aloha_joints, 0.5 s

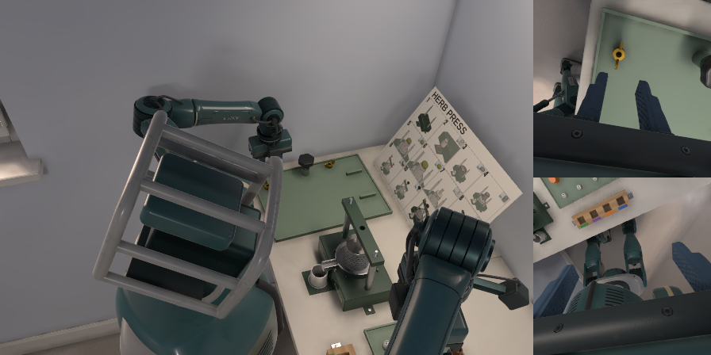R joints 157 31 -112 93 -34 104 -122, 327 -132 511, 0 0 -100, 0 -100 0, 110. L joints 88 122 -103 107 -93 75 -91, 182 594 98, 1 0 -100, 97 24 1, 34. Torso joints 405. Base. Camera 121 -436 1151, 3 69 -73, 100 -6 -1
[1.540, 2.126, -1.797, 1.867, -1.622, 1.313, -1.582, 0.31, 2.736, 0.533, -1.956, 1.627, -0.591, 1.812, -2.125, 1.00, 0.405, 0.000, 0.000, 0.000]

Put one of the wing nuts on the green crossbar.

[1.551, 2.132, -1.831, 1.822, -1.626, 1.288, -1.629, 0.31, 2.736, 0.533, -1.956, 1.628, -0.591, 1.811, -2.125, 1.00, 0.406, 0.000, 0.000, 0.000]
